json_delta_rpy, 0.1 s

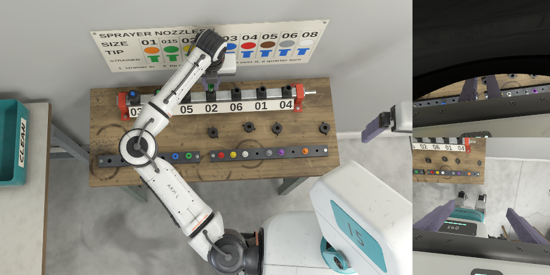R 300 -100 494, 0 0 -100, 0 -100 0, 128. L 523 307 159, -1 0 -100, 10 -99 0, 18. Base. Camera 46 279 1399, 25 2 -97, 6 -100 -1

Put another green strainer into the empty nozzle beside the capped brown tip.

{"left": {"position": {"x": 0.1, "y": -0.1, "z": -2.1}, "grip": 0.12}}
